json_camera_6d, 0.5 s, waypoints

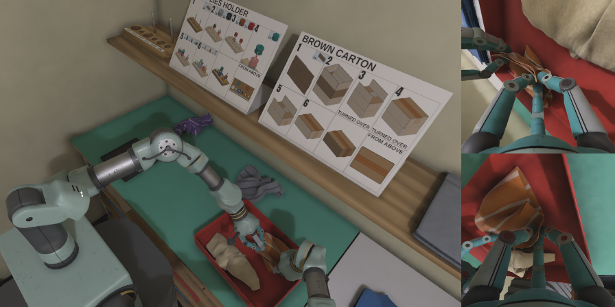R 175 399 1023, -20 47 86, -30 81 -51, 0, tips 0 -10 148, 4 5 148, -6 4 147. L 106 339 1074, 48 82 31, -87 40 31, 0, tips 0 8 148, 3 -7 147, -8 -5 148. Base. Camera 1043, 6 -70 -71
{"right": {"position": [0.175, 0.399, 1.023], "rotation": [0.935, 0.354, 0.017, -0.296, 0.806, -0.513], "gripper": 0.000, "thumb": [0.000, -0.010, 0.148], "index": [0.004, 0.005, 0.148], "middle": [-0.006, 0.004, 0.147]}, "left": {"position": [0.106, 0.339, 1.074], "rotation": [-0.129, 0.413, -0.902, -0.866, 0.396, 0.305], "gripper": 0.000, "thumb": [0.000, 0.008, 0.148], "index": [0.003, -0.007, 0.147], "middle": [-0.008, -0.005, 0.148]}, "base": [0.000, 0.000, 0.000]}

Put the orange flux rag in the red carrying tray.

{"right": {"position": [0.169, 0.405, 1.023], "rotation": [0.980, 0.150, -0.128, -0.188, 0.908, -0.374], "gripper": 0.041, "thumb": [0.000, 0.021, 0.127], "index": [-0.029, -0.017, 0.115], "middle": [0.027, -0.015, 0.116]}, "left": {"position": [0.102, 0.342, 1.074], "rotation": [-0.096, 0.554, -0.827, -0.850, 0.387, 0.358], "gripper": 0.041, "thumb": [0.000, -0.022, 0.127], "index": [-0.028, 0.016, 0.116], "middle": [0.027, 0.015, 0.116]}, "base": [0.000, 0.000, 0.000]}
